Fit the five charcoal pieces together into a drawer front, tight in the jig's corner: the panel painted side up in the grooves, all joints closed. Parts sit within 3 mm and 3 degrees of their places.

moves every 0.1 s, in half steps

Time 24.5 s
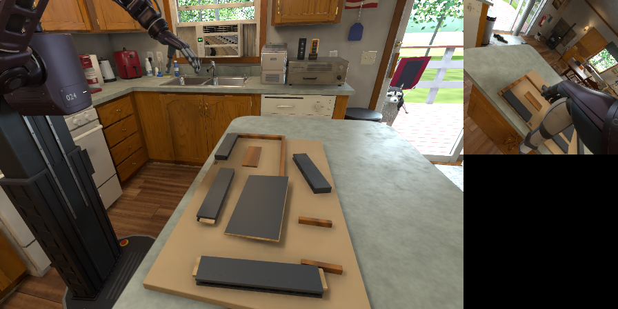C529 R457526442500600500600500493081t513490603i518589604m503590605r489590602l476588586e414461381

R499500502
B503502497
B509509489
B519517478
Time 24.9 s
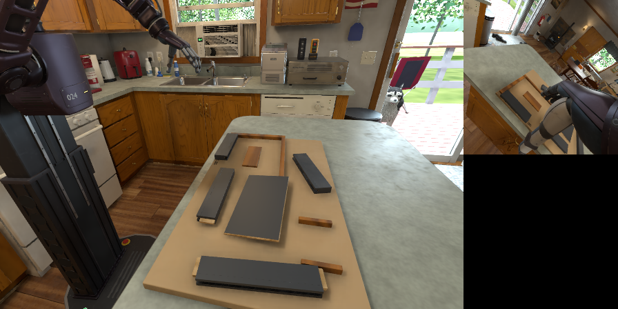C529 R459525441500600501600500491081t513490603i518589604m503590605r489590602l476588586e415461381

B528525466
B537532457
B543537450
B548540445
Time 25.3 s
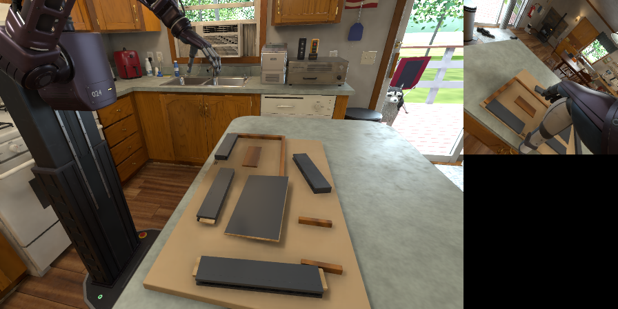C529 R474526440500600500598500480081t513490603i518589604m503590605r489590602l476588586e424461385

B550542441
B550542442
B548541444
B544537449
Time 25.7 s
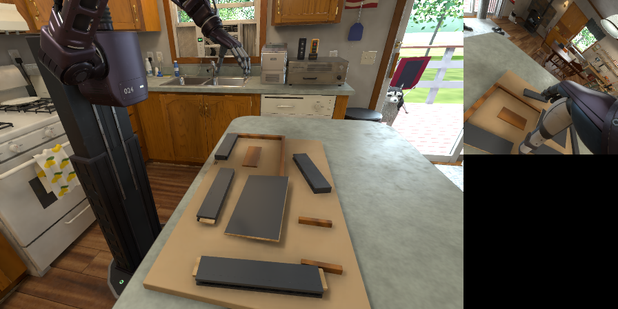C529 R497526433500600500593500464081t513490603i518589604m503590605r489590602l476588586e438461386

R496498500 B539533454
B532527463
B522520474
B512511486
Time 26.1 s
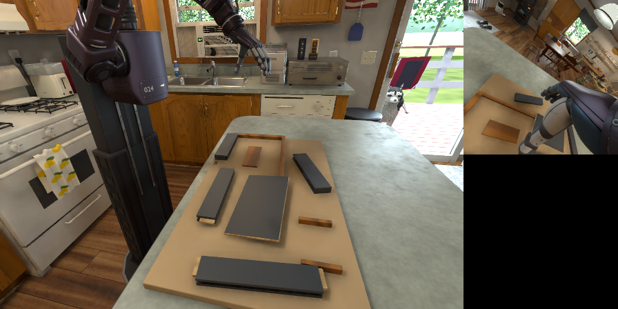C529 R512526426500600500589500454081t513490603i518589604m503590605r489590602l476588586e448461387

hold
hold
hold
hold
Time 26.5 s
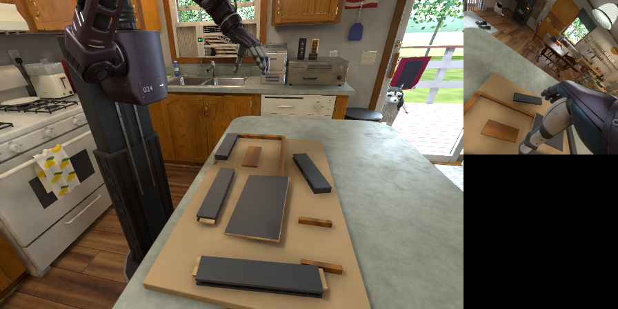C529 R511525425500600500588500453081t513490603i518589604m503590605r489590602l476588586e448461387

hold
hold
hold
hold
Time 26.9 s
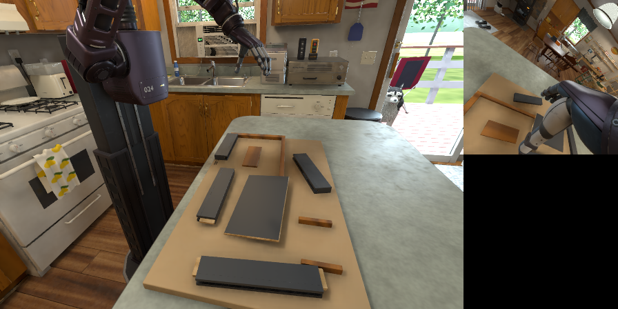C529 R512526425500600500588500453081t513490603i518589604m503590605r489590602l476588586e448461387

hold
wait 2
Rr500499500
Ri501500500r500485501l500495502
Ri502500500m501500500r501459492l503472506
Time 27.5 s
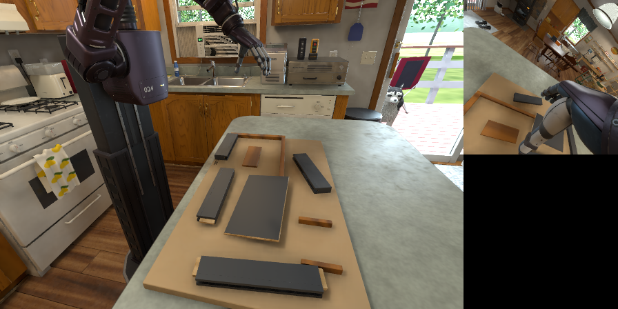C529 R512526425500600500588500453081t513490603i518589604m503590605r489587603l476587586e448461387

Rm502500500r502447467l506450491
Rr502461457l506451467
Rr501483465l502471461
Rl501494472
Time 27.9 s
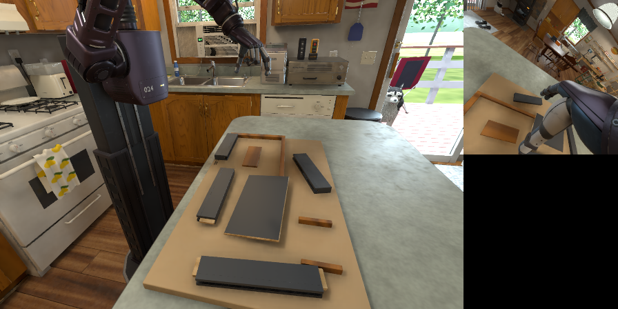C529 R512526425500600500588500453081t513490603i520589604m505590605r491534568l481533569e448461387

Rr500499494l501501491
Rt500504501i500495501m500495500r500500496l500501496
R498506504500490500500i500494501
R494512506500480500500t500504501m500495500
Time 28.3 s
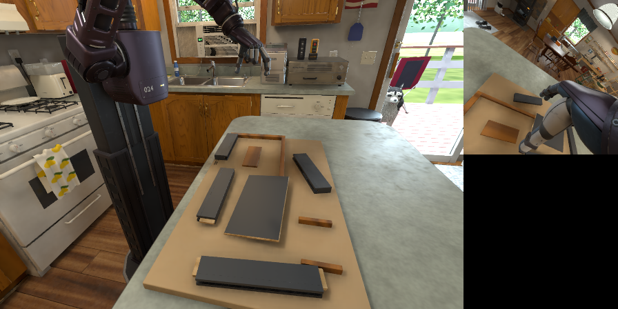C529 R512526425500600500588500453081t513491604i520586605m505587605r491533557l482532551e448462386

R492518507500466500500t500506501m500499500r500501499
R489522508500458500500t500511502i500496501m500497501r500500498l501500499
R486530509500444500500t500501500i501500500m500499500r500500499l501500500
R485536510500434500500i500501500m500499500e494534447
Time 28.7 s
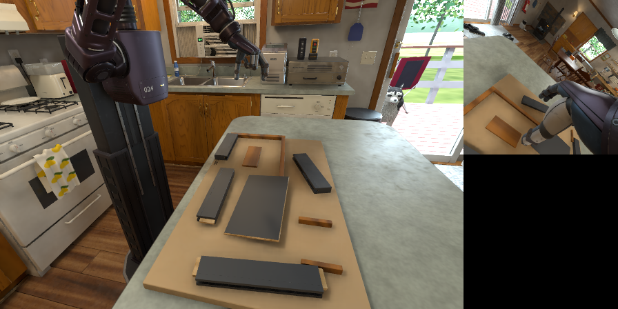C529 R510530426500600500597500476070t513500605i520581606m505584606r491534555l482533550e448466379

R485540512500428500500e492540446
R482542513500426500500e496546448
R482542513500426500500e498552452
R484542514500424500500e503554456
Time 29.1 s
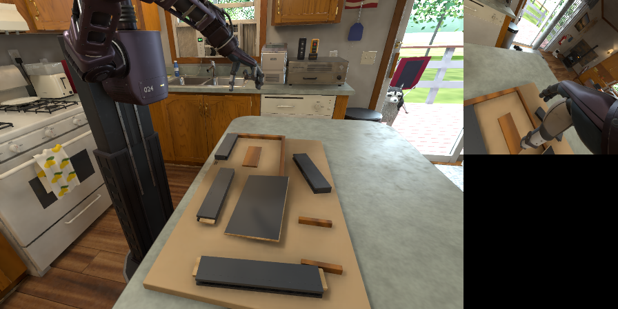C529 R507539428500600500595500531075t513496605i520583605m505583605r491533555l482533550e447474369

R484542514502424501500e506558463
R484542514502426501500
R484542514500426500500
R484542514498424499500
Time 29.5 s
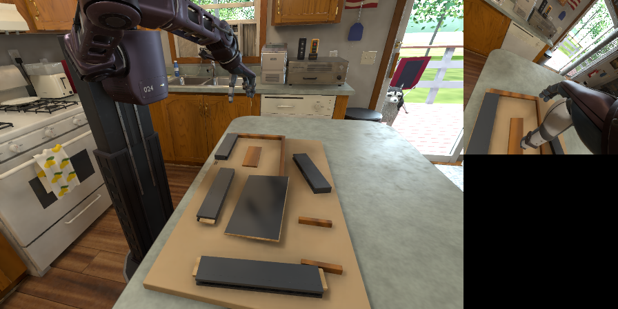C529 R503547431499600500568500574075t513496605i520583605m505583605r491533555l482533550e449487362

R484542514501424498500
R482542513500424500500
R482542513500424500500
R483542516500424500500e529564518
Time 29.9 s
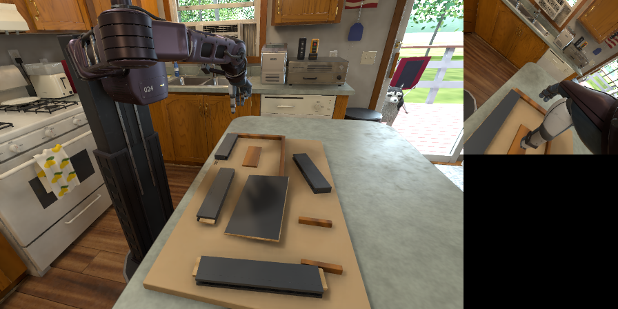C529 R500556433499600500522500598075t513496605i520583605m505583605r491533555l482533550e454504361

R483542516500424500500e534554529
R483542516498422499500e539548534
R484542514499424497500e537544542
R484542514501424498500e537518545
